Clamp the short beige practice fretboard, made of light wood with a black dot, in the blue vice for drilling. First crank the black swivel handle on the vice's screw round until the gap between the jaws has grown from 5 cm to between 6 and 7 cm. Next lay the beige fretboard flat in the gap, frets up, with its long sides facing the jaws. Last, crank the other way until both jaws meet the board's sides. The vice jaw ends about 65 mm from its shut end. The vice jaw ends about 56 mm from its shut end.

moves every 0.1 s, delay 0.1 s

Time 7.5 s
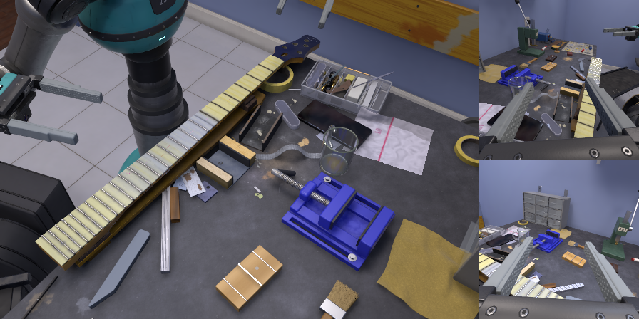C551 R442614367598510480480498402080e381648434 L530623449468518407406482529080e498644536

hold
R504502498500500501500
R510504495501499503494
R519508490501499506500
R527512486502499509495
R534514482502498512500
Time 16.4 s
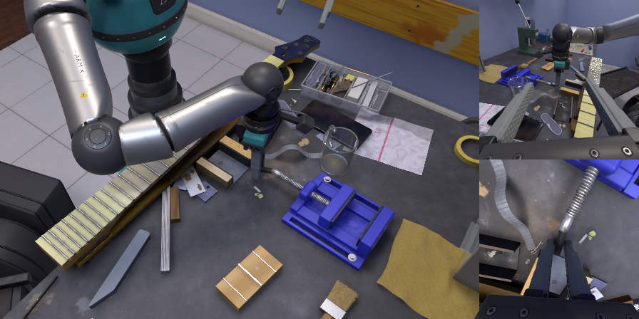C551 R509675387500600500468500405016e448620359 L530623449468518407406482529080e498644536

hold
R501499501500503500500
R502498501500506500500
R501498501
hold
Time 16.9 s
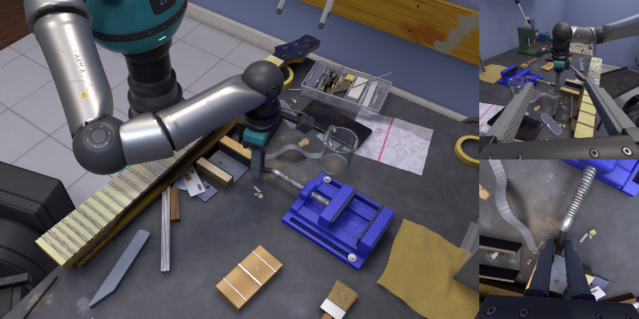C551 R509674387500600500463500407016e449620359 L530623449468518407406482529080e498644536

hold
R500500500500500500494
hold
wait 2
R500500500500499500497
R499496499500492500500
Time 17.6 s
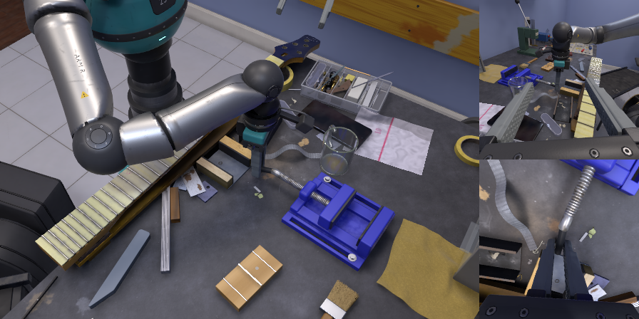C551 R509674387500600500463500407013e448620359 L530623449468518407406482529080e498644536

R497491498500486500500
R498485498
R501482499501500500500
R504483501501509500500
R506488503500516500500
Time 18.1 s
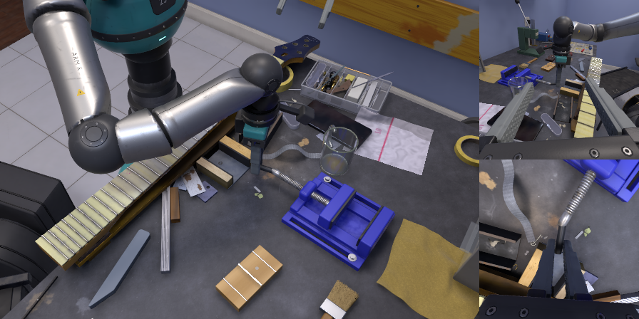C551 R508668386500600500471500404012e449616357 L530623449468518407406482529080e498644536

R506492505500519500500
R505495506500519499500e506496501
R504498506500519499500e504493499
R504500507501519500500e504497501
R503502507501520500500e504502503
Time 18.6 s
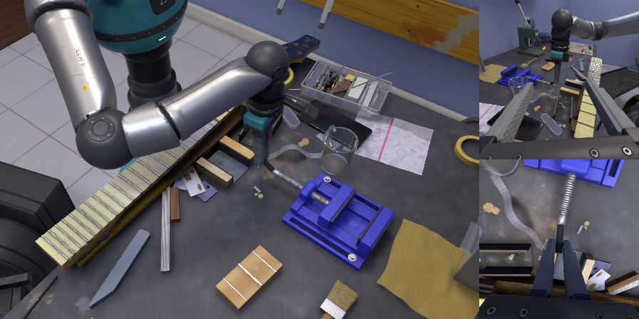C551 R511665388500600499440499420011e452615358 L530623449468518407406482529080e498644536

R503504507501520500500
R502507507501519500500
R501510507501519500500
R501515505501518500500
R500519503500515500500
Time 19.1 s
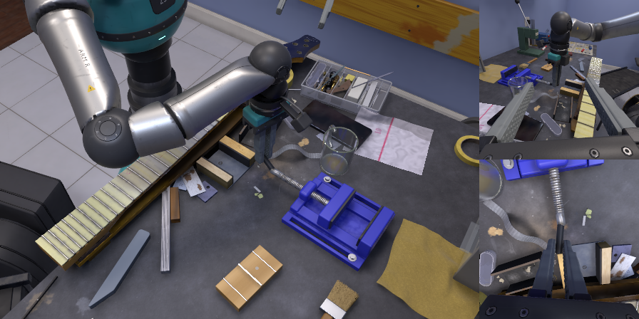C551 R512668391500600500416500446011e453618360 L530623449468518407406482529080e498644536

R499519500500504500500
R498516497500492500500
R495510496500484500500
R494505496500482500500
R494502495500481501500
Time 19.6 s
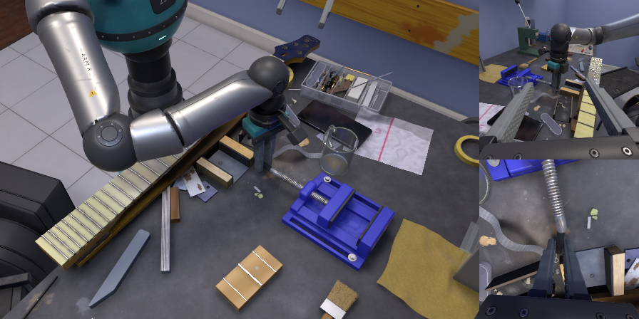C551 R511675391501600500418501442011e451620360 L530623449468518407406482529080e498644536

R494501494500481501505
R493500493500481500500
R493499493500481500500
R495499495499482501500
R496498495499483501500
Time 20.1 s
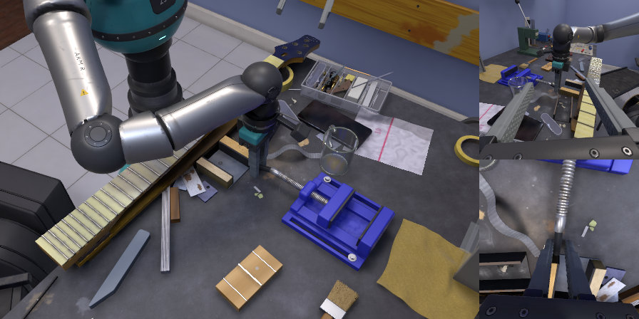C551 R508675388500600501447501415017e448618358 L530623449468518407406482529080e498644536

R498498498500484500500
R500499500500486500500
R501500502500492500500
R501500501500497500500
hold
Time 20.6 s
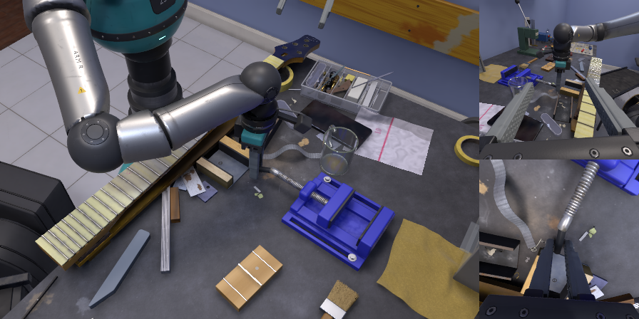C551 R508675387500600500467500406016e448617357 L530623449468518407406482529080e498644536

hold
R500500500500500500494
hold
hold
hold
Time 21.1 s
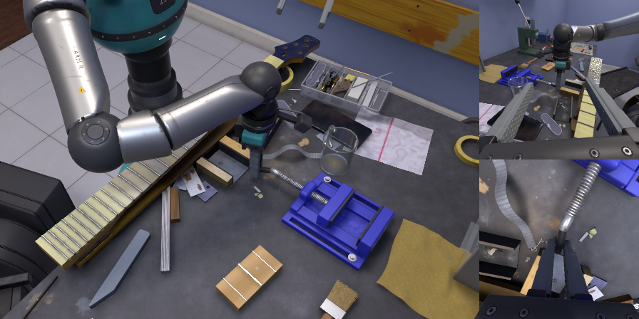C551 R508675387500600500468500405012e448617357 L530623449468518407406482529080e498644536

R500499500
R499494500500495500497
R498489499500491500500
R500484499
R502481500500501500500
R505483502500510500500
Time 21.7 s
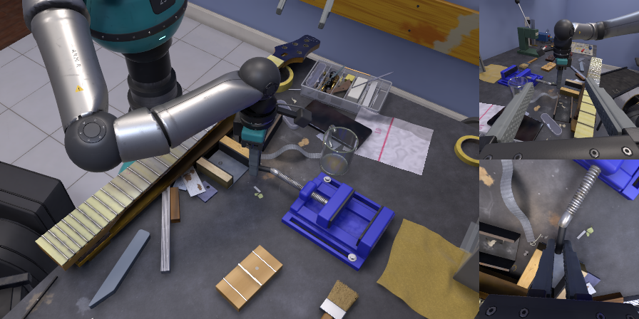C551 R507670387500600500474500403012e448614356 L530623449468518407406482529080e498644536

R506488504500516499500
R506492505500518499500
R505495505501519500500
R504497506501520500500
R504499506500520499500
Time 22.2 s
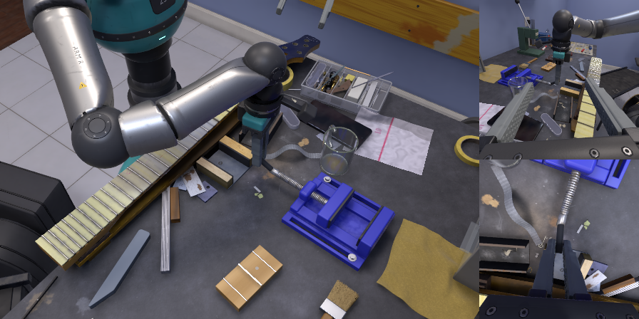C551 R509665388500600500449500414011e451614357 L530623449468518407406482529080e498644536

R503502507500519499500
R503504507501519500500
R502507507501519500500
R501510506501519500500
R501515504501518500500
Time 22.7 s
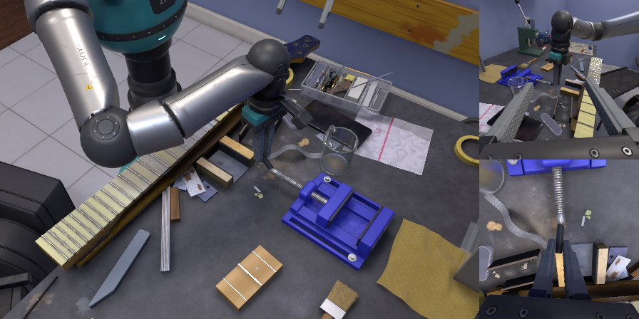C551 R511666391500600500422500438011e453616359 L530623449468518407406482529080e498644536

R501519502500515500500
R499519499500503500500
R497515497500491500500
R495510496500484500500
R494505496500482501500
